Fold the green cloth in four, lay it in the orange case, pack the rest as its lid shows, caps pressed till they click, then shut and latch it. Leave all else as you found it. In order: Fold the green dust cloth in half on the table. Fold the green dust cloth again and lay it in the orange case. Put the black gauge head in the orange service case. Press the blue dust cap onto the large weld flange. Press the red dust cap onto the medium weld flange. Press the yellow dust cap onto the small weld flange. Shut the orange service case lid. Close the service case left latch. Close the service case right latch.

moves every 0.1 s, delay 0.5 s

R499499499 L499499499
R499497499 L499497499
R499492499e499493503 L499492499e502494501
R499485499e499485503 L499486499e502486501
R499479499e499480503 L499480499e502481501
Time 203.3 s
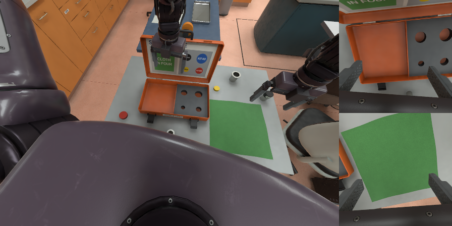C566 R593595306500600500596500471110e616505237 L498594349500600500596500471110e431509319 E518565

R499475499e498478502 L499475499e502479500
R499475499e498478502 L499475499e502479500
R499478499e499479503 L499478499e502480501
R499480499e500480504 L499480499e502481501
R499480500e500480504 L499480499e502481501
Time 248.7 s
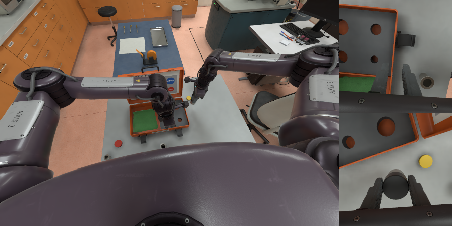C562 R534653356486599500503500600041e596551312 L502644312517598506520503402022e420558298 E490562

R448500495500494500500e453506511
R454501496501495501500e459505507
R466503497501497501500
R480502499
R492500499
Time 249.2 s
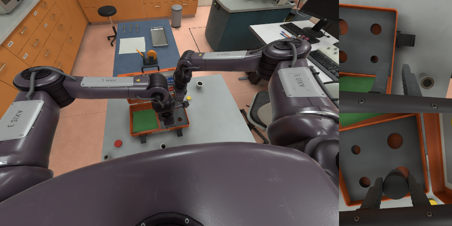C562 R504652351486599498489500599041e577553321 L502643312517598506520503402022e420558298 E490562

R499499499500500500500
hold
hold
hold
hold
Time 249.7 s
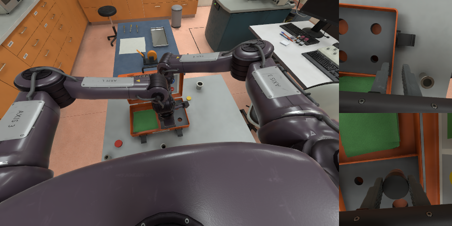C562 R486654350486599498483500599041e559556324 L502644312517598506520503402022e420558298 E490562

R501499500
hold
R501499499
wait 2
R503509499
R506519499
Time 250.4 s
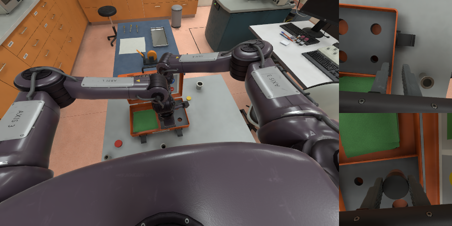C562 R486654350486599497483500599041e558556324 L502644312517598506520503402022e420558298 E490562

R506521499
R504518500
R502515499
R501513499
R500512499
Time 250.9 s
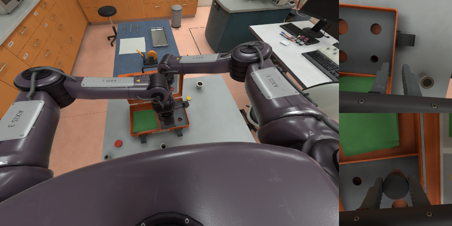C562 R487657350486599497483500599041e558557324 L502644312517598506520503402022e420558298 E490562

R500511498
R500506498
hold
hold
R500500499500500500515
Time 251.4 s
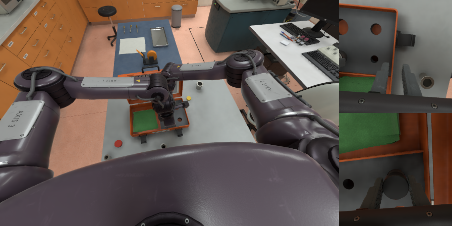C562 R488667351486599497483500599041e557562323 L502644312517598506520503402022e420558298 E490562

hold
R500499499
hold
hold
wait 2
R500488499 L498490495500504500500
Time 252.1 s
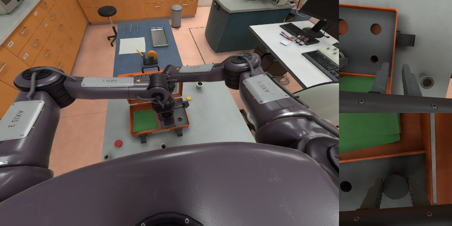C562 R488669351486599497483500598046e556564323 L502644312517598506520503402022e420558298 E490562

R500477499500499500500 L496482489500509500500
R501466497500496500500e505479504 L492485477499514500500
R502459495500493500500 L487493465499518500500
R503454494500492500500 L485500461500520500500
R504452492500490500500 L485506461499520501500
R505452491500489500500 L488508468499516501500
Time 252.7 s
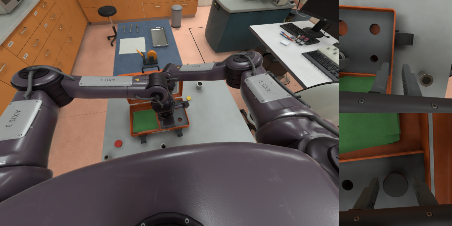C562 R488666351486599498483500598056e557563323 L502641310517598506516503401022e420558298 E490562

R506453491499489500500 L492507478499510500500e493502496
R506455490499490500500 L496504488e496499498
R505458490500491500500e507472496 L499501496500501500500
R505467491500494500500e505472495
R504477493499496500500e502480496
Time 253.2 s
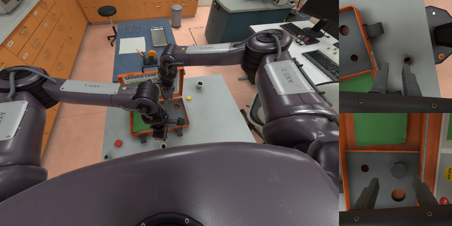C562 R490641348486599496468499595056e564549324 L495639292517598498482501402022e413556295 E490562

R502488495e499494499
Re499499500
hold
hold
B500500501
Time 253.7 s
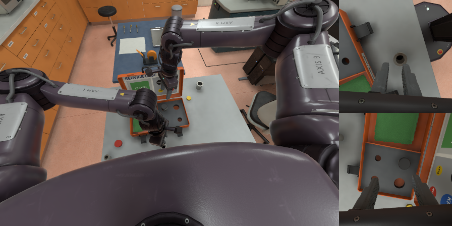C562 R493620344486599494454499589056e569534322 L494641288517598497475501403022e411556295 E490562

B502498509
B506495523
R499500500 B511491538
L499500501 B515488551
B518487560
